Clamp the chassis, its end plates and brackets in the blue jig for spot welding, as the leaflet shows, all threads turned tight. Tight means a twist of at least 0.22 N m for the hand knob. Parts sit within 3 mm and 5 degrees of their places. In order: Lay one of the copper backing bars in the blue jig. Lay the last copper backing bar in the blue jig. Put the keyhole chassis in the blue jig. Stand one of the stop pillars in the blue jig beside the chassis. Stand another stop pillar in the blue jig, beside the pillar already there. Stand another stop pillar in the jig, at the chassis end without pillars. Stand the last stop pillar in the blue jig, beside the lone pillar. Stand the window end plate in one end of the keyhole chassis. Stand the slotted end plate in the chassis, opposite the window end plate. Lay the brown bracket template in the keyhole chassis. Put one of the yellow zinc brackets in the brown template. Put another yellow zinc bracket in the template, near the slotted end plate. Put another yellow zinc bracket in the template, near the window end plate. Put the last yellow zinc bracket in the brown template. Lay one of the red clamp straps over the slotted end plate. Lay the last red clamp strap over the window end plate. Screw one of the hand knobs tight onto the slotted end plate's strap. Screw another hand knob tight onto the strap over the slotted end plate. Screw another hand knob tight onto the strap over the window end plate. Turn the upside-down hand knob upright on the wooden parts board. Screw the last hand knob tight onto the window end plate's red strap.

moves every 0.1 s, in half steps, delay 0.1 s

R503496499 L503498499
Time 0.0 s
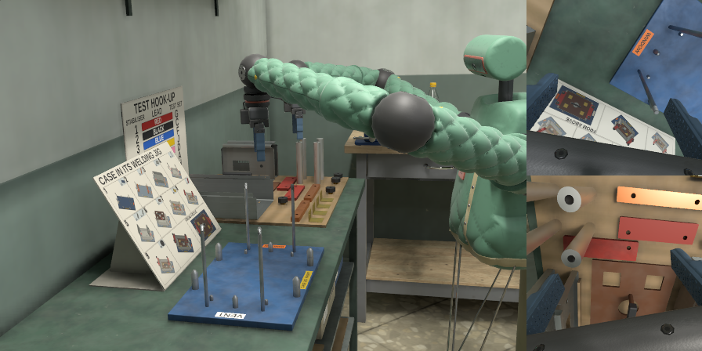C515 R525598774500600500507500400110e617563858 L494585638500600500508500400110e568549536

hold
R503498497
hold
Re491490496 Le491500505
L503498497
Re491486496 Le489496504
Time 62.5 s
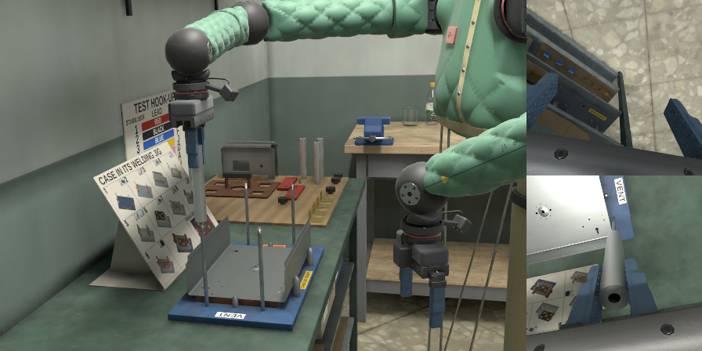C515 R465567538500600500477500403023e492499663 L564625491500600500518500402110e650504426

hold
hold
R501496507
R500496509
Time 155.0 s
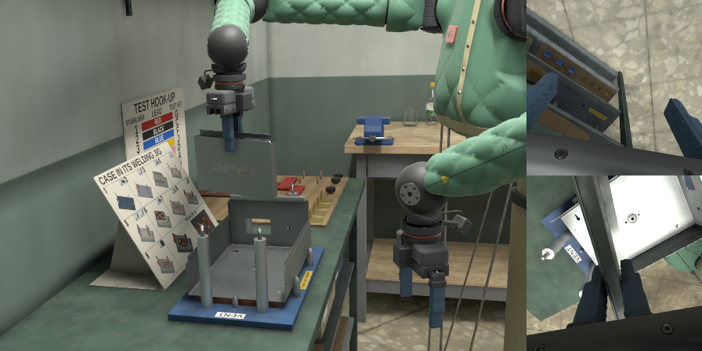C515 R482567566500600500550500586015e491485691 L564625491500600500518500402110e650504426

R505508393497464501500e504528380
R503522418497472501500e507530403
R501544452499484502500
R501564483500494500500
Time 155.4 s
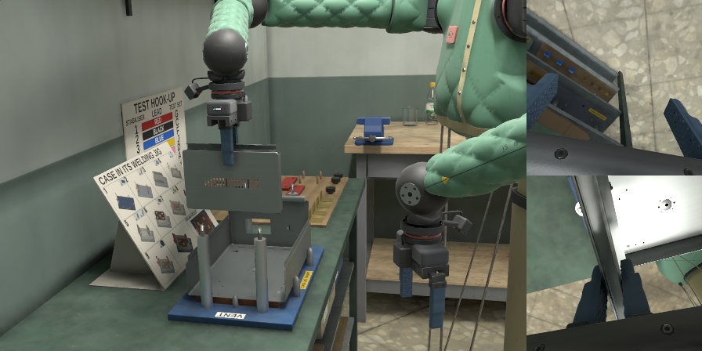C515 R482570543500600499527501596015e491489669 L564625491500600500518500402110e650504426

R500576500
R499574506e503554477
R502562505499500502500e503540477 Le489500500
R501540503e504532480
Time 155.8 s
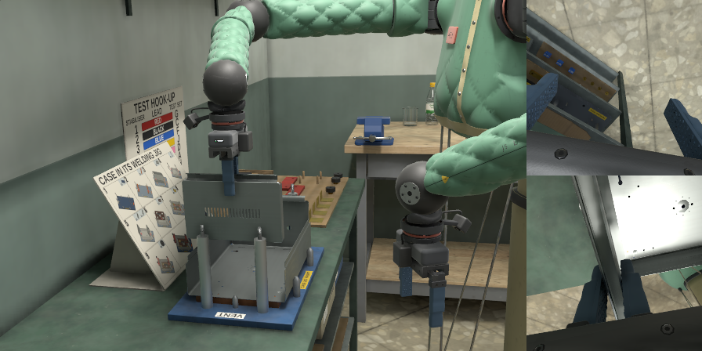C515 R481585541500600500524500597015e492498664 L564625491500600500518500402110e650504426

R504520502e503524482
Re503514484
hold
hold
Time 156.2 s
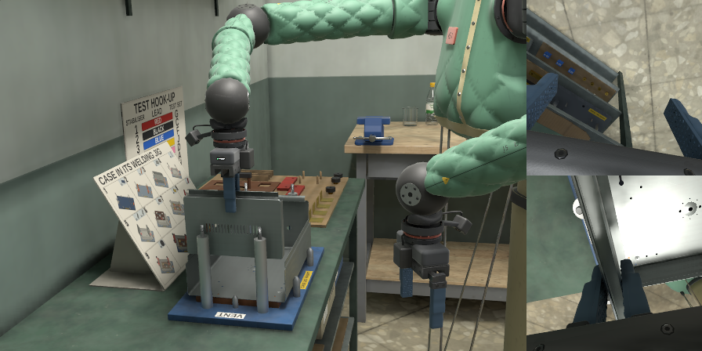C515 R482592540500600499524501597015e492502663 L564625491500600500518500402110e651505426

hold
hold
R500496504
R499498506
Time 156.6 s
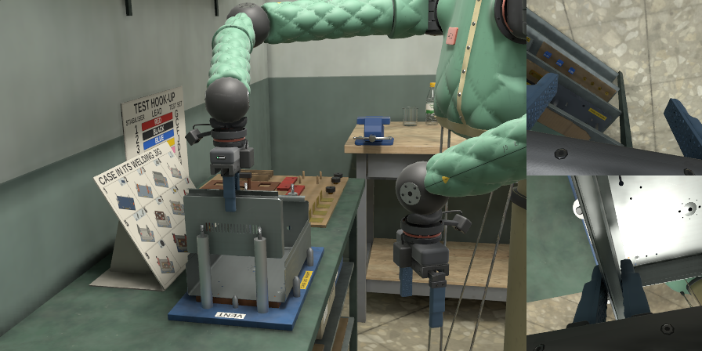C515 R481591541499600499524501597015e492501663 L564625491500600500518500402110e651505426

hold
R502496505
hold
hold
hold
